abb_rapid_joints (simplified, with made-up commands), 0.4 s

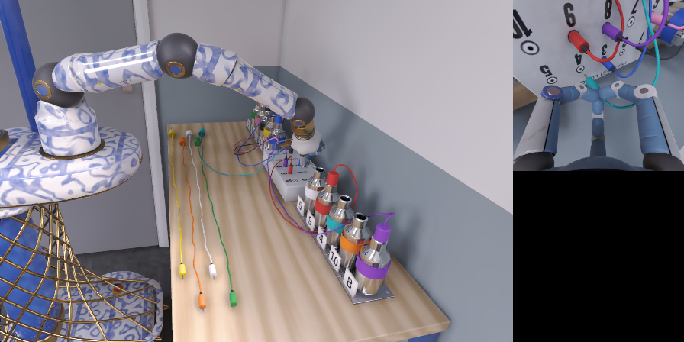R joints 29 68 31 59 13 43 -83, 751 -32 114, 40 50 -76, 44 63 64, 1, tips 0 -7 131, 9 4 132, -8 3 133. Torso joints 558. Base. Camera 320 -914 559, 25 85 -47, 97 -25 6
MoveAbsJ [29.5,67.9,31.1,58.9,13.3,43.0,-83.2], v10, fine, tool0;
g_MoveTo 1.4;
Set_thumb [0.0,-7.3,130.6];
Set_index [9.1,3.7,132.4];
Set_middle [-8.2,3.4,132.5];
Set_torso [557.8];
Set_base [0.0,0.0,0.0];

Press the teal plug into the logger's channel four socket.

MoveAbsJ [29.5,68.6,31.2,58.3,13.4,43.5,-83.3], v20, fine, tool0;
g_MoveTo 0.0;
Set_thumb [0.0,-4.8,129.4];
Set_index [3.1,1.6,128.4];
Set_middle [-2.2,1.4,128.5];
Set_base [0.2,0.1,0.0];
